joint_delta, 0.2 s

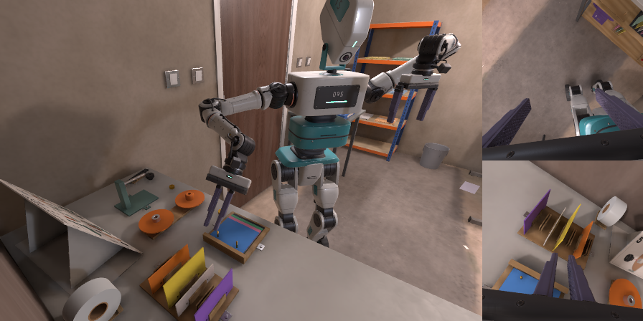R joints 52 80 -59 100 46 -71 -130, 513 -583 136, 43 -45 -78, -45 -86 25, 20. L joints -22 130 56 123 134 -89 60, 304 216 350, 0 0 -100, 0 -100 0, 128. Torso joints 382. Base. Camera 1025 -593 623, -87 17 -47, 19 98 0

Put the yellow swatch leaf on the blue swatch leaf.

R550426543356577445473500 L500500500499501499500500 B500500500
